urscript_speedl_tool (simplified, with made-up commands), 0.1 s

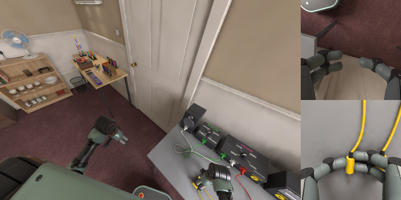R 322 816 96, -2 100 -1, -81 -2 -58, 9, tips 0 -15 128, 12 11 130, -12 11 130. L -189 639 287, 8 99 15, -87 0 50, 27, tips 0 22 130, 12 -22 131, -12 -22 130. Base. Camera 815, 0 70 71, 100 0 0

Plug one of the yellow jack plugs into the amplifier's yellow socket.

right: speedl(in_tool([-0.002, -0.001, -0.046, 0.00, 0.00, 0.00]), a=5)
right: rq_move(255)
right: set_thumb([0.000, 0.014, -0.009])
right: set_index([0.000, -0.018, -0.007])
right: set_middle([0.000, -0.018, -0.007])
left: speedl(in_tool([0.000, 0.000, 0.000, 0.00, 0.00, 0.00]), a=5)
left: rq_move(201)
left: set_thumb([0.000, 0.000, 0.000])
left: set_index([0.000, 0.000, 0.000])
left: set_middle([0.000, 0.000, 0.000])
set_base([0.000, 0.000, 0.00])
